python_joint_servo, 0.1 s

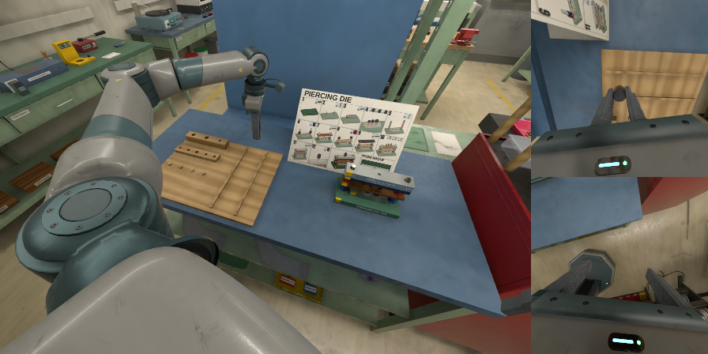R joints 68 54 -50 133 -84 115 -104, 439 -282 233, 0 0 -100, 0 -100 0, 128. L joints 82 68 -82 92 -93 91 -33, 581 523 151, -1 0 -100, -83 -56 0, 26. Torso joints 735. Base. Head 42 48. Camera 113 54 638, 49 44 -75, 67 -74 0
right.servo_j([1.191, 0.939, -0.871, 2.326, -1.469, 2.003, -1.810])
right.gripper.move(0.128)
left.servo_j([1.438, 1.194, -1.440, 1.609, -1.621, 1.584, -0.571])
left.gripper.move(0.026)
torso.move(0.735)
base.move(0.000, 0.000, 0.000)
head.move(0.734, 0.844)

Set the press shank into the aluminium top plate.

right.servo_j([1.192, 0.940, -0.870, 2.327, -1.467, 2.003, -1.810])
left.servo_j([1.470, 1.084, -1.442, 1.667, -1.614, 1.614, -0.434])
left.gripper.move(0.000)
